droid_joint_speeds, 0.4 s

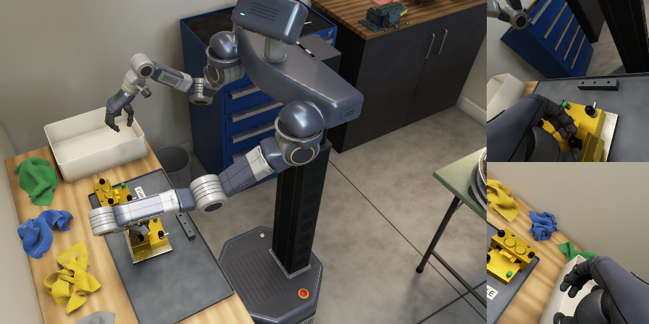R joints 82 44 -57 115 47 -93 3, 430 -367 237, 0 0 -100, 100 0 0, 29, tips 15 25 124, 24 69 125, 6 68 125, -10 40 66, -21 39 59. L joints -18 60 22 34 12 -115 -122, 525 35 123, 0 0 -100, 71 70 0, 18, tips 15 -29 124, 24 -61 125, 6 -62 126, -10 -43 56, -22 -41 51. Torso joints 645. Base. Camera 638 915 1272, -34 -62 -71, -88 48 0

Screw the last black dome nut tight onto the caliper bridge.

[0.00, 0.00, 0.00, 0.00, 0.00, 0.00, 0.00, 0.70, 0.000, 0.000, 0.000, 0.000, 0.000, 0.000, 0.000, 0.000, 0.000, 0.000, 0.000, 0.000, 0.000, 0.000, 0.000, -0.40, -0.66, 0.55, 1.36, 0.09, 0.48, 1.59, 0.71, 0.000, 0.002, 0.000, 0.000, -0.006, 0.000, 0.000, -0.005, 0.000, 0.002, 0.006, 0.013, 0.000, 0.003, 0.011, 0.001, 0.000, 0.000, 0.000]
